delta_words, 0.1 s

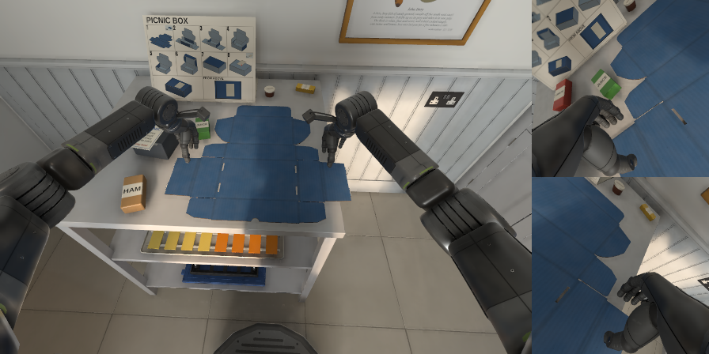R 191 562 536, -1 98 -21, 4 21 98, 60, tips 15 9 124, 21 84 125, 4 84 125, -12 85 122, -28 87 109. L -234 562 555, -1 98 -21, -5 -21 -98, 60, tips 15 -9 124, 21 -84 125, 4 -84 125, -12 -85 122, -27 -87 109. Base. Head 3 51. Camera 1475, 0 78 63, 100 0 0

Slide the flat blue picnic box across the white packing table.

R down 4 open 1t500501500i500501500r500499500l500500500 L down 4 open 1t500499500i500499500m500500500r500501500l500500500 B500500500
